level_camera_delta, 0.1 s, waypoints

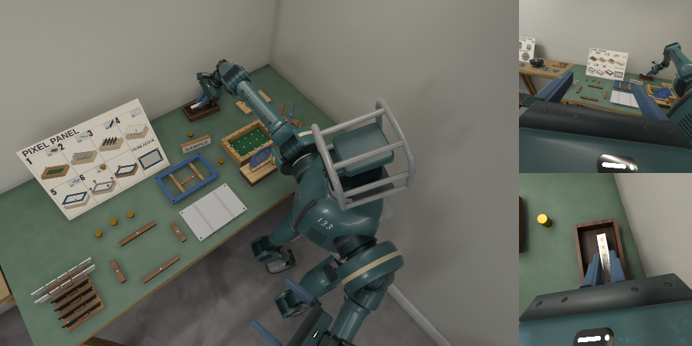R -188 1109 1056, -54 81 -23, -55 -14 82, 15. L 92 763 133, -76 7 64, 65 13 75, 110. Base. Camera 1157, 7 85 53, 100 -8 0

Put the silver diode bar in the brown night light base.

R502504501504500500486 L500500500 B500500500
